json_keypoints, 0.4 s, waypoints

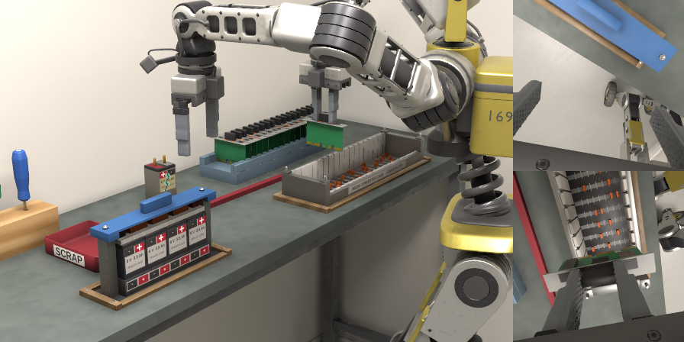R 335 -132 186, -1 -4 -100, -95 32 -1, 31. L 418 381 265, 0 0 -100, 0 -100 0, 110. Base. Camera -183 1695 687, 33 -89 -32, -94 -35 -1
{"right": {"points": [335.4, -127.1, 305.7, 358.7, -140.5, 186.0, 310.6, -124.3, 185.6]}, "left": {"points": [418.3, 381.4, 385.2, 418.4, 316.4, 265.3, 418.3, 446.4, 265.2]}, "base": [0.0, 0.0, 0.000]}

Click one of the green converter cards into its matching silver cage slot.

{"right": {"points": [323.5, -126.9, 288.8, 331.6, -135.2, 168.9, 312.7, -128.8, 168.9]}, "left": {"points": [418.7, 381.3, 384.9, 418.8, 316.3, 264.9, 418.7, 446.3, 264.9]}}
